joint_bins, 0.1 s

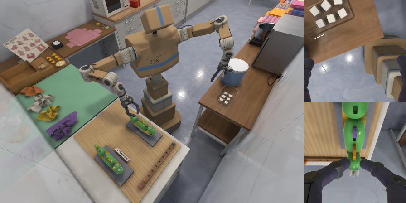R joints 113 84 -104 126 -66 -3 22, 387 -392 1029, 46 21 -86, -35 94 4, 14, tips 0 -16 146, 0 15 146. L joints 123 38 -127 88 -76 25 -135, 431 358 1042, 0 0 -100, 0 -100 0, 126, tips 0 75 146, 0 -74 147. Torso joints 545. Base. Camera 985 -522 1915, -56 25 -79, 49 87 -7

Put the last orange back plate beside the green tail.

128 128 128 127 128 128 128 29 128 128 128 128 128 128 128 128 128 127 128 128 128 255 128 128 128 128 128 128 128 130 127 129
